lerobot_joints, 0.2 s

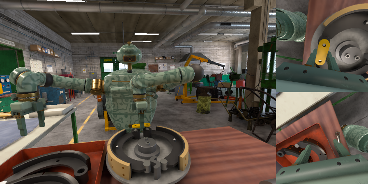R joints 139 66 -120 97 -113 111 -91, 510 -413 153, -1 -1 -100, -99 14 1, 74. L joints 119 22 -98 113 -109 100 -25, 434 48 113, 0 1 -100, 99 11 0, 33. Torso joints 204. Base. Camera 1040 13 358, -99 4 -14, 5 100 -4
{"right_j1.pos": 139.1, "right_j2.pos": 66.3, "right_j3.pos": -120.1, "right_j4.pos": 96.8, "right_j5.pos": -112.9, "right_j6.pos": 110.8, "right_j7.pos": -90.7, "right_grip.pos": 68, "left_j1.pos": 119.4, "left_j2.pos": 22.1, "left_j3.pos": -98.1, "left_j4.pos": 113.0, "left_j5.pos": -109.1, "left_j6.pos": 100.0, "left_j7.pos": -25.5, "left_grip.pos": 30, "t1.pos": 203.9, "forward.pos": 0.0, "left.pos": 0.0, "turn_left.pos": 0.0}

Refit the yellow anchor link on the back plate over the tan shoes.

{"right_j1.pos": 139.1, "right_j2.pos": 66.3, "right_j3.pos": -120.1, "right_j4.pos": 96.8, "right_j5.pos": -112.9, "right_j6.pos": 110.8, "right_j7.pos": -90.7, "right_grip.pos": 68, "left_j1.pos": 118.8, "left_j2.pos": 22.1, "left_j3.pos": -98.4, "left_j4.pos": 113.3, "left_j5.pos": -109.6, "left_j6.pos": 99.5, "left_j7.pos": -25.0, "left_grip.pos": 0, "t1.pos": 203.9, "forward.pos": 0.0, "left.pos": 0.0, "turn_left.pos": 0.0}
